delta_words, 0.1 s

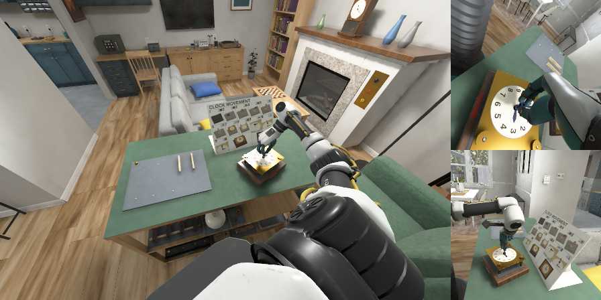R 204 574 534, 0 100 0, -93 1 -36, 5, tips 15 35 124, 23 54 125, 6 55 125, -10 43 55, -22 42 50. Base. Head -35 46. Camera 698, 0 72 69, 100 0 0

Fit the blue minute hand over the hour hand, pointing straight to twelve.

R down 5 close 5t500507498i499496498m500496498r500500500l500500500 B500500500
